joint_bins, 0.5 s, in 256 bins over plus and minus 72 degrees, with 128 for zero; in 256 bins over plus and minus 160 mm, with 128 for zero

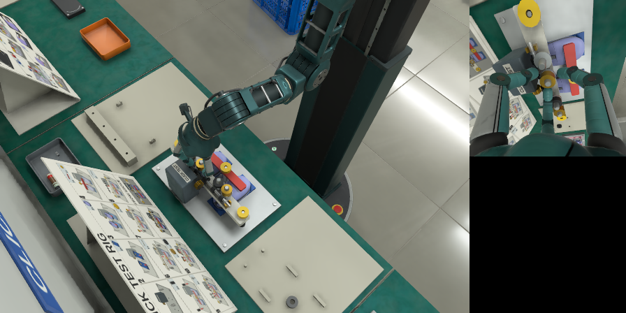R joints -3 2 109 -28 -82 -136, 432 -33 112, 0 0 -100, -71 71 0, 37, tips 0 -27 152, 23 13 152, -23 13 152. Torso joints 797. Base. Camera 732 405 1051, -35 -37 -86, -76 65 3

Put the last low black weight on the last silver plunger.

115 133 139 127 113 123 63 128 128 128 128 128 128 128 128 128 128 128 128 128
